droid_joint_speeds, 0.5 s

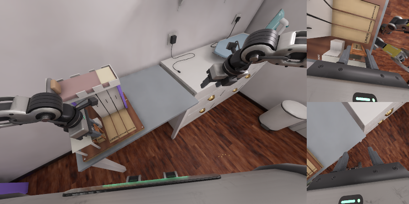R joints 118 70 -124 124 -103 66 55, 425 -291 220, 34 0 -94, 1 -100 0, 60. L joints 96 70 -124 134 -110 58 3, 306 225 110, 8 -17 -98, -90 -44 0, 41. Torso joints 454. Base. Head -5 53. Camera 114 -7 538, 60 -5 -80, -9 -100 0

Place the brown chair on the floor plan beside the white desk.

[0.00, -0.01, 0.00, -0.01, 0.00, 0.00, 0.00, 0.46, -0.02, -0.01, -0.01, -0.01, -0.02, -0.02, 0.01, 0.72, 0.000, 0.000, 0.000, 0.000, 0.00, 0.00]
